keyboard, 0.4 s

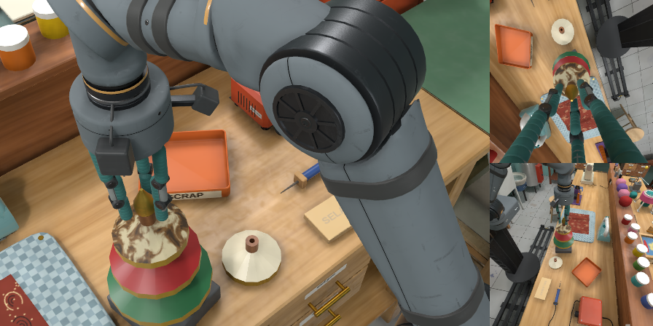R -122 601 422, 0 100 0, 86 0 -52, 36. Camera 890, 1 78 63, 100 -1 0

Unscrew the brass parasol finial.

> e47
